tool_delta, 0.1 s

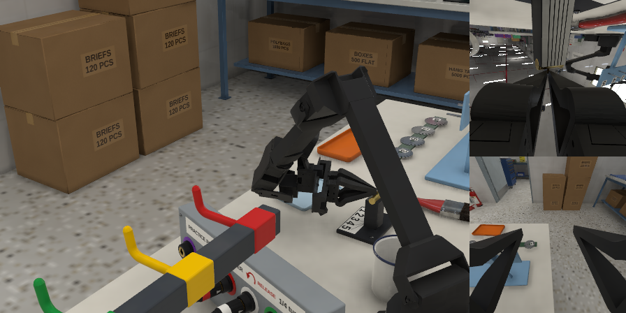R 753 315 1453, -73 31 60, 61 -8 79, 66. L 240 525 978, 98 1 -21, 21 -2 98, 2. Camera 610, -1 42 91, 100 3 0

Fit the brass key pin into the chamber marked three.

R500500500500500500500 L501500500500500501498
